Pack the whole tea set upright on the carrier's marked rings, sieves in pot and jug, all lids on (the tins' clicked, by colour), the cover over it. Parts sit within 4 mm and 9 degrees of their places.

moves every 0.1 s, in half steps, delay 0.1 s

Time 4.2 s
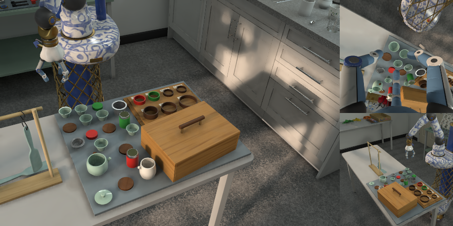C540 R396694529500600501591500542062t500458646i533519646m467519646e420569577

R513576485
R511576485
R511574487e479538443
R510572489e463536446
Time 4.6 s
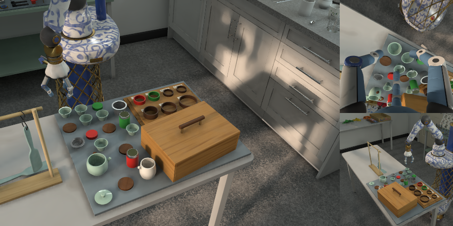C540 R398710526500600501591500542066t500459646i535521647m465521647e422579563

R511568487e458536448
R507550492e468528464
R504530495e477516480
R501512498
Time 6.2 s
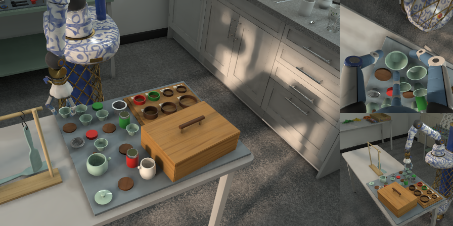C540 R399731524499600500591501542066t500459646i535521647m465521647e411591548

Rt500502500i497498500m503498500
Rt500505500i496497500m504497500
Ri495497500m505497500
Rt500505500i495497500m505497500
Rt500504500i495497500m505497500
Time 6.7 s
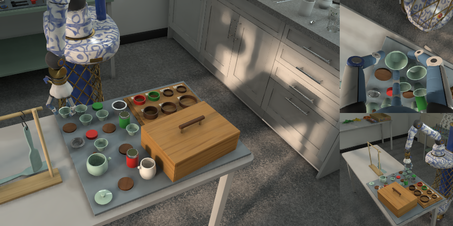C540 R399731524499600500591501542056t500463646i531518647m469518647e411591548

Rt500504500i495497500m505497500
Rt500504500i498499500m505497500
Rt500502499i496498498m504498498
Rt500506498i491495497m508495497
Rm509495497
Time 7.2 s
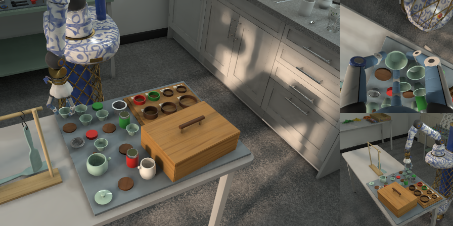C540 R399731524499600500591501542050t500466647i529517647m472516647e411591548

R500496500
R504478501
R511458504m508496497
R539446517
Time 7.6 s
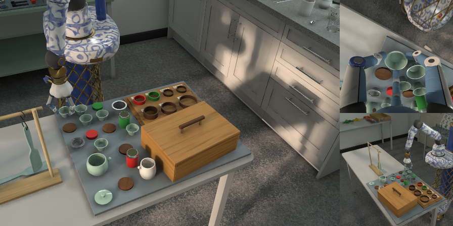C540 R399730524499600500591501542048t500467646i528516646m472516647e411589549

R570446529500502500500
R591458536502504501500
R601472539502504501500
R606482541500504500500
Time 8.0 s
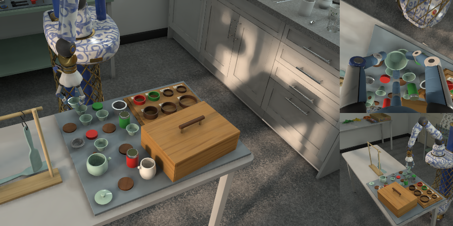C540 R412719529499600500592501540048t500467646i528516646m473516646e422581561

R608488544500506500500e572492555
R608492542e572498555
R606494541503504499500e566502555
R606496541501506498500
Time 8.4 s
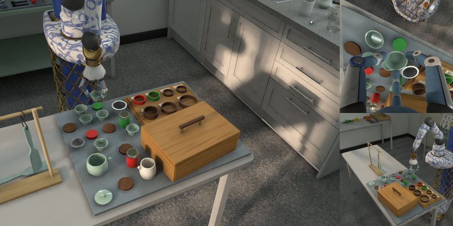C540 R435716538499600499593502537048t500467646i528516646m473516646e437579572

R606498541501506498500
R606502543501506498500
R606504541500506500500
R606504541500506500500e556522560
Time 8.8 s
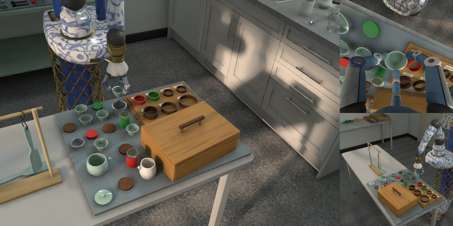C540 R457716546499600499594501533048t500467646i528516646m473516646e450581584

R606504541501504498500e553526557
R605506541501504498500
R606508541501506498500
R606510541
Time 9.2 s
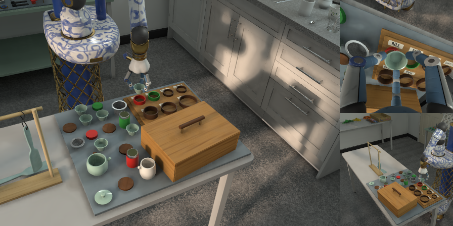C540 R480717555499600499596501529048t500467646i528516646m473516646e461586597

R605512541501504498500
R598514536500504500500e537544542
R586514533e532544536
R561512524499502497500e522532524
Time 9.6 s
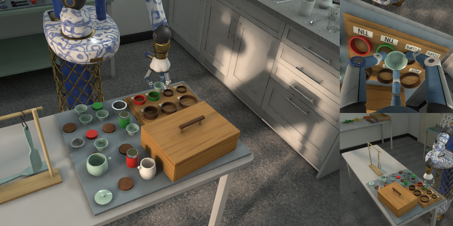C540 R502720563499600500597501526048t500467646i528516646m473516646e470595606

R532508513
R511504504501500498500
hold
hold
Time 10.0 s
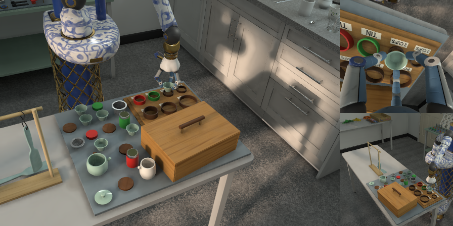C540 R511722567499600499597501525048t500467646i528516646m473516646e473600610

hold
hold
R501506496499500502500
R503512492501500504500
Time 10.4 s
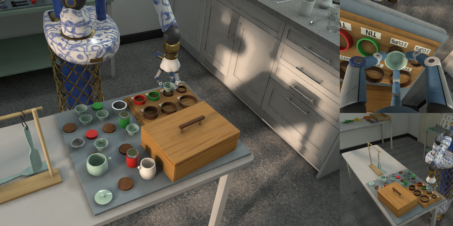C540 R511722567500600499597501525048t500467646i528516646m473516646e473600609

R500520494
R501524496
R498518499
R500508500
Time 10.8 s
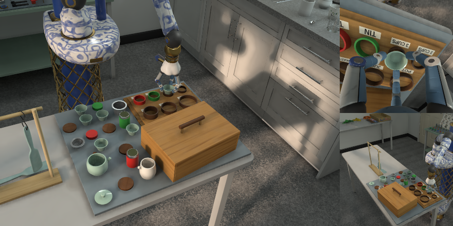C540 R511727566497600500597503525048t500467646i528516646m473516646e475604608

hold
R500500500
Rt500505499i494496498m505497499
R500502500t500502500i498499500m502499500
Rt500499500i500501500m499500500
Rt500499500i501501500m499501500
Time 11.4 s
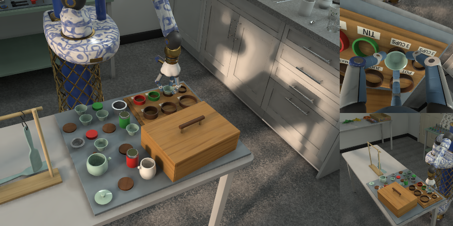C540 R511727566498600500597502525049t500466646i528516647m472516646e475604608

R500502500t500498500i502501500m498501500
Rt500497500i502501500m498501500
Rt500494500i506503500m495503500
R500496500i506503500m494504500
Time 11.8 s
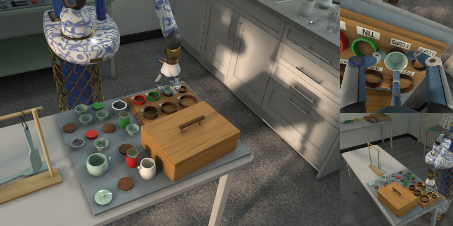C540 R511727566498600500597502525054t500463647i530517647m470517646e475604608

R500490500i504503500
R498474499
R494458494
R478450465499504502500
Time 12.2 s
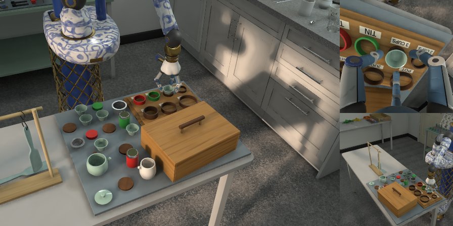C540 R511722565498600500597502526065t500459646i535520647m465520646e473601608

R462454431500510500500e483474475
R450464410500514500500e484482459
R445474404500516500500
R444482402498520499500
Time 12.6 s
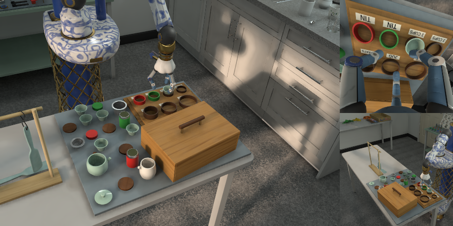C540 R503715551498600500598502518065t500459646i535520647m465520646e471597603

R443486399498522499500
R443490399500522500500
R445494400500522500500e488516439
R445500400499520497500e488522439
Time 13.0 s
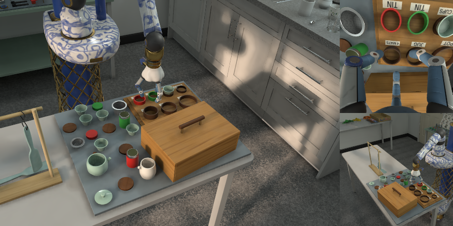C540 R491712530498600500600502503065t500459646i535520647m465520646e467597590

R444504402499520497500
R444514402498520499500
R447526407498518499500
R459548427498512499500
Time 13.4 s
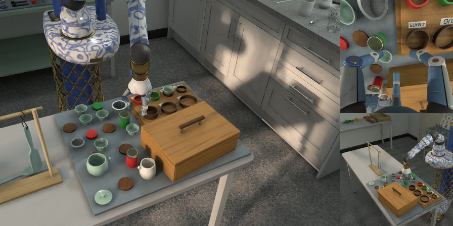C540 R479714510499600500599501488065t500459646i535520647m465520646e464602576

R472564451498508499500
R487558475
R496536492498502499500
R500516500
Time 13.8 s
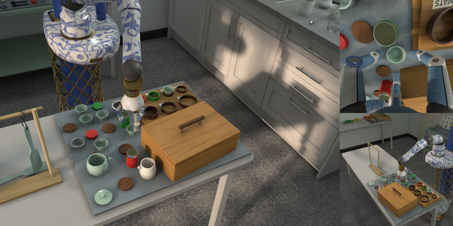C540 R474726500499600500599501483065t500459646i535520647m465520646e462613565

R500504500
hold
hold
hold
R500516500e505514497
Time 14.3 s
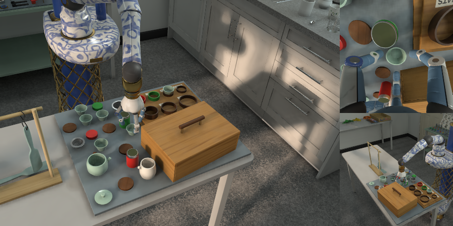C540 R474727500499600499599501483065t500459646i535520647m465520646e462614564

R498530499e506524494
R498526499e504518495
R500512500
hold
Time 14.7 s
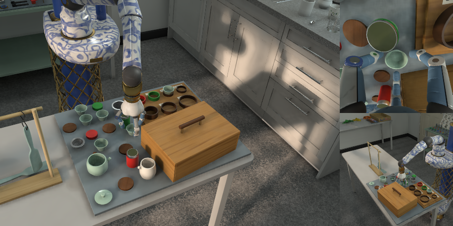C540 R474732500499600499599501483065t500459646i535520647m465520646e463617564

R500502500
hold
hold
Rt500503500i497498500m502499500
Rt500505500i496497500m504498500
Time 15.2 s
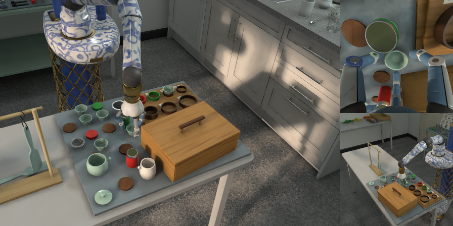C540 R474732500499600499599501483065t500459646i535520647m465520646e463617564

Ri495497500
Rt500505500i495497500m504498500
Rt500505500i495497500m504497500
Rt500505500i495497500m504497500
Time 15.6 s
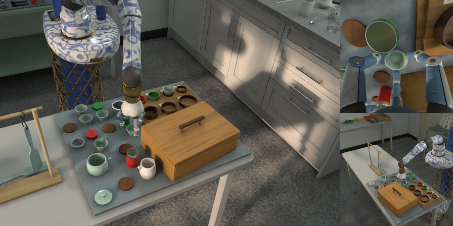C540 R474732500499600499599501483054t500465647i530517647m469518647e463617564

Rt500499500i500500499m504498500
Rt500501500i498499500m501499500
Rt500505499i494496498m505497499
Rt500508498i490494497m508495497
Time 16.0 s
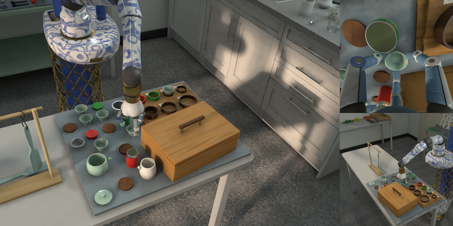C540 R474732500499600499599501483050t500467647i528516647m471516647e463617564

R500496500m509495497
R500476500
R505456504
R529442520
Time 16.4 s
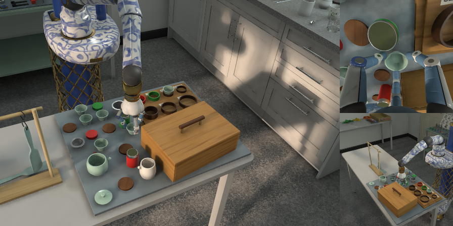C540 R474729500499600499599501483047t500468646i527515646m472516646e463616564

R557442538i491496497
R577454555e527478557
R584468564e531488559
R586480572e529492558
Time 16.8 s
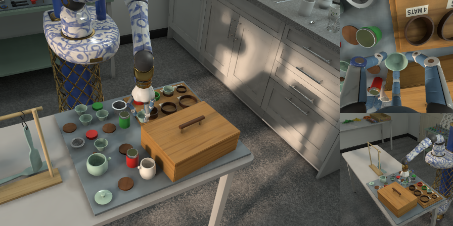C540 R486718509499600499599501483047t500468646i527516646m472516646e466609573

R584486578e529496560
R580490583e526498561
R575492586e522496560
R569496590e520496561
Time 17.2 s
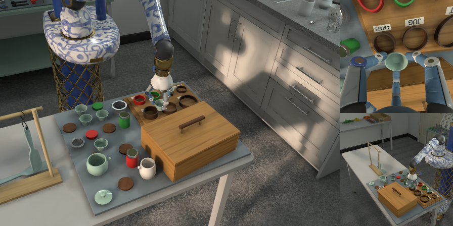C540 R504716526499600499598501483047t500468646i527516646m472516646e472608586

R564500593e517498558
R559502597e514498561
R551504601e512498565
R546506604e510500564
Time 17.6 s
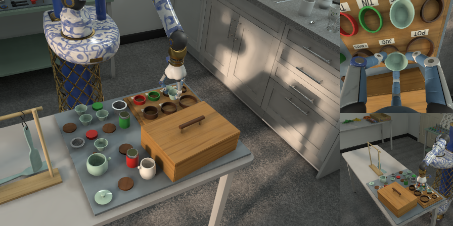C540 R518716546499600499598500483047t500468646i527516646m472516646e476608599

R542510604e507502563
R535518600503500499500e506506559
R527522591
R517524564
